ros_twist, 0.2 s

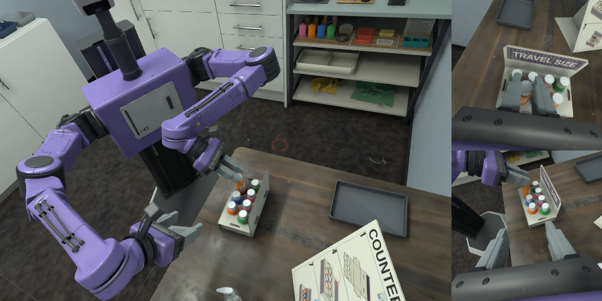R 590 -128 207, -31 70 -64, 91 41 0, 60. L 505 72 127, 66 41 -63, 54 -84 0, 21. Base. Camera 943 -143 777, -61 28 -74, 57 81 -17

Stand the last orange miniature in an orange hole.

right_twist: {linear: {x: 0.000, y: 0.000, z: 0.000}, angular: {x: 0.00, y: 0.00, z: 0.00}}
right_gripper: {position: 0.060}
left_twist: {linear: {x: -0.002, y: 0.000, z: -0.079}, angular: {x: 0.00, y: 0.00, z: 0.00}}
left_gripper: {position: 0.000}
cmd_vel: {linear: {x: 0.000, y: 0.000}, angular: {z: 0.00}}
